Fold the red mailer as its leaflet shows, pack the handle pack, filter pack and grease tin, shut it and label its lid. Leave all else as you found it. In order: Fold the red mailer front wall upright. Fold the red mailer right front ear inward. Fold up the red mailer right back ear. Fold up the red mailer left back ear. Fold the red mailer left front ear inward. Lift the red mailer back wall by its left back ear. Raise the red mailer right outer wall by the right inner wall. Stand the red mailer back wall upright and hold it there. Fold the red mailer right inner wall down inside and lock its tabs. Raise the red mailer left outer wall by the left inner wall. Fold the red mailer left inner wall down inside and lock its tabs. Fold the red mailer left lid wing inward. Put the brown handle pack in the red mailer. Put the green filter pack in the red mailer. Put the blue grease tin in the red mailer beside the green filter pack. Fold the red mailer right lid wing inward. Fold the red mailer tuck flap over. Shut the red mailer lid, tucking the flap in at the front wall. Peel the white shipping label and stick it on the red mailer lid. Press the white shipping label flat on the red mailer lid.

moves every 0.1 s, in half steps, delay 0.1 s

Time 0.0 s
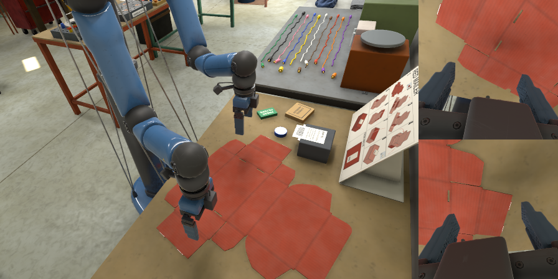C542 R482657342500600500462500408094e438618405 L518651431500600500462500408094e480615497

hold
R500494500 L500494500
R500482500e500482500 L500482500e500482500
R500470500e500468500 L500470500e500468500
R500470500e498468501 L498470501e498468501
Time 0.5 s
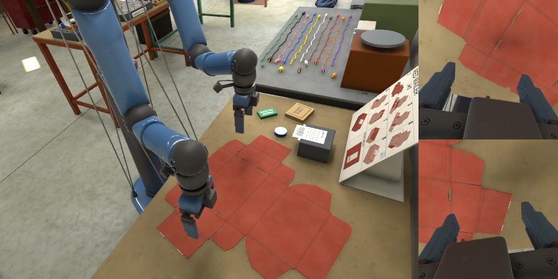C542 R482654342500600500462500408094e438617405 L518648431500600500462500408094e480614497

R499484503e498482501 L498484501e498482501
hold
R500500500
hold
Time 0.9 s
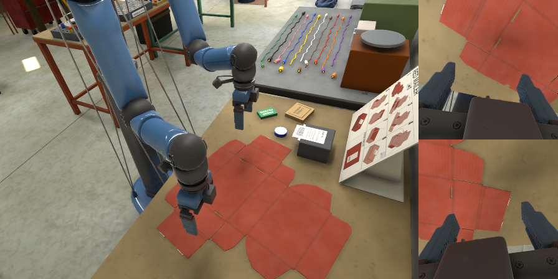C542 R481651342500600500462500408094e437612405 L518645431500600500462500408094e480609497

L500498500
hold
B501499495
B503495482
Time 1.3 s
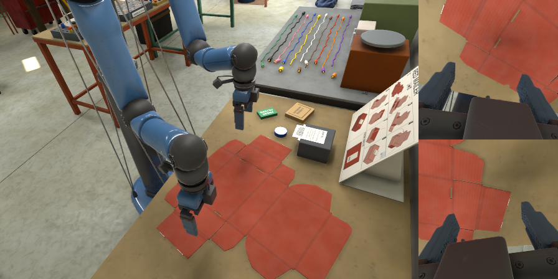C542 R481651342500600500462500408094e438613405 L518645431500600500462500408094e480609497

B505491465
B506486451
B508483441
B509482436
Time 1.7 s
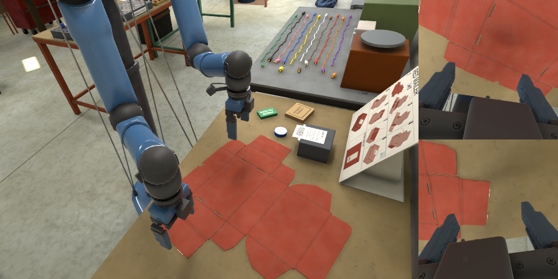C542 R464651331500600500451500413094e430612400 L511645415500600500451500413094e480609488

B508483436
B507484441
B506487451
B505491465
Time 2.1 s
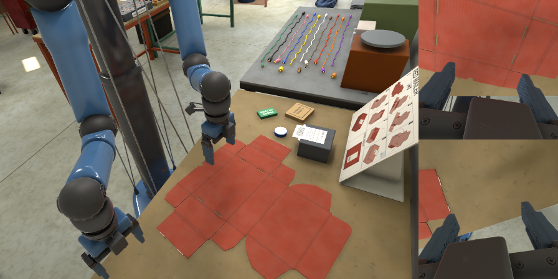C542 R432651316500600500435500424094e412612391 L494645390500600500435500424094e479609467

B502496482
hold
hold
hold
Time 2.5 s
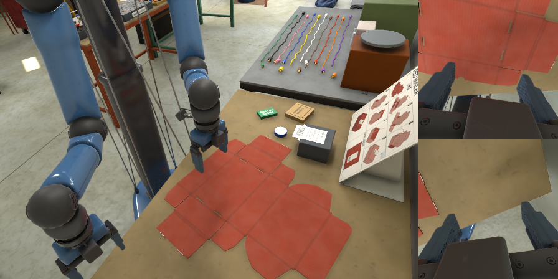C542 R424651314500600500432500427094e405612389 L490645385500600500432500427094e477609461

hold
hold
R502504505500496500460 L502504499
R521510546500480500460 L524520513499500498500
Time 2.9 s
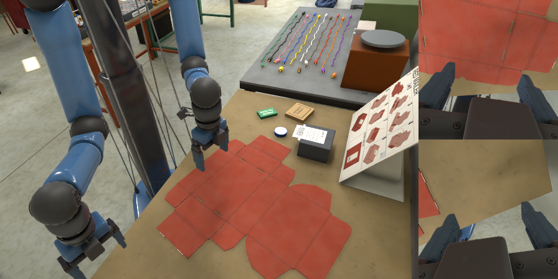C542 R425651315500600500432500426094e405612389 L490645386500600500432500427094e477609461

R541518591498464501460 L547538531496500495500
R551520613496458500500 L558546542494500496500
R553520617497456499500 L558546542496500495500
R550522611499454498467 L557546538495500494500
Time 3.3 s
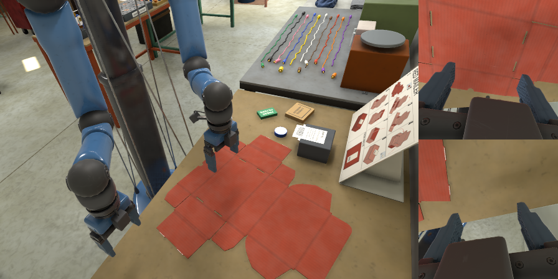C542 R433655334500600498454498411075e404617404 L500653392502600497432500427094e479612468

R548526608499454498500 L555548534495500494500
R550526607500456500500 L554548533496500495500
R551524609500456500500 L554548533496500495500
R552522610497456499500 L551552530495500494500
